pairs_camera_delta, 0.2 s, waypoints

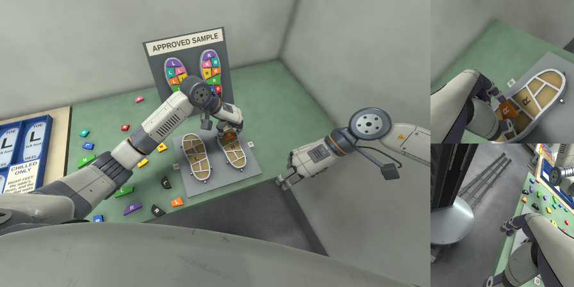R 239 104 549, -1 54 84, -94 28 -19, 86, tips 15 -4 124, 24 98 126, 6 98 126, -10 40 66, -22 39 60. L 52 -35 681, 0 55 84, -99 11 -7, 16, tips 15 -25 124, 15 -67 125, 6 -45 63, -10 -43 56, -22 -42 51. Base. Head 10 57. Camera 624, 0 -54 -84

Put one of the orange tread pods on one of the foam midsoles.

R: position x=+0 y=+0 z=+0 grip=+1 thumb thumb_x=+0 thumb_y=+0 thumb_z=+0 index index_x=+0 index_y=+0 index_z=+0 middle middle_x=+0 middle_y=+1 middle_z=+0 ring ring_x=+0 ring_y=+0 ring_z=+0 little little_x=+0 little_y=+0 little_z=+0 | L: position x=+11 y=+3 z=+11 rotation rx=+0.6 ry=-1.9 rz=-2.8 grip=-15 thumb thumb_x=+1 thumb_y=-11 thumb_z=-3 index index_x=+1 index_y=+10 index_z=-3 middle middle_x=+0 middle_y=+0 middle_z=+0 ring ring_x=+0 ring_y=+1 ring_z=+0 little little_x=+0 little_y=+0 little_z=+0 | base forward=+0 left=+0 turn_left=+0.0
